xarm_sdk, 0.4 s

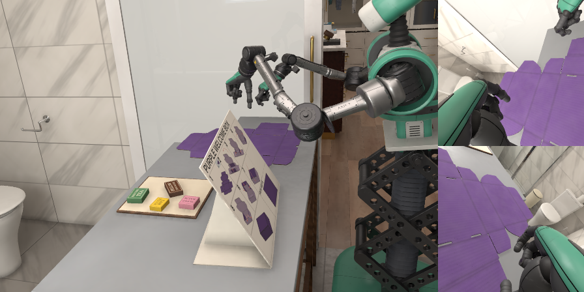R 544 -236 103, 3 4 -100, 81 58 5, 30, tips 16 16 108, 16 77 108, 6 44 74, -10 40 66, -21 39 60. L 583 52 203, 1 5 -100, -76 65 2, 55, tips 15 1 124, 15 -94 125, 6 -44 74, -10 -40 66, -21 -39 60. Base. Camera 170 1505 645, 31 -87 -38, -95 -31 -8
right.set_servo_cartesian([543.8, -236.1, 102.5, 177.4, -0.8, 125.7])
right.set_gripper_position(266)
right.move_thumb(15.7, 15.6, 108.3)
right.move_index(15.9, 77.4, 107.8)
right.move_middle(6.5, 43.7, 73.9)
right.move_ring(-10.0, 40.1, 66.1)
right.move_little(-21.4, 38.7, 59.6)
left.set_servo_cartesian([582.9, 52.3, 202.8, 178.7, 2.3, -130.4])
left.set_gripper_position(483)
left.move_thumb(15.2, 0.6, 124.2)
left.move_index(14.8, -94.1, 125.1)
left.move_middle(6.2, -43.7, 74.3)
left.move_ring(-9.9, -40.2, 66.4)
left.move_little(-21.0, -39.0, 59.8)
base.move(0.0, 0.0, 0.0)

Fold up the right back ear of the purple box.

right.set_servo_cartesian([610.5, -205.6, 56.8, 175.3, -0.1, 141.5])
right.set_gripper_position(261)
right.move_thumb(15.9, 16.3, 106.7)
right.move_index(15.8, 78.0, 107.2)
right.move_middle(6.5, 43.7, 73.7)
right.move_ring(-10.4, 40.1, 66.1)
right.move_little(-20.8, 38.8, 60.1)
left.set_servo_cartesian([574.0, 58.5, 164.1, 177.8, 2.8, -148.5])
left.move_thumb(14.8, 1.5, 124.1)
left.move_index(14.6, -94.3, 125.0)
left.move_middle(6.5, -43.7, 74.6)
left.move_ring(-10.0, -41.0, 66.0)
left.move_little(-21.0, -38.6, 60.0)
base.move(0.0, -0.1, 0.0)
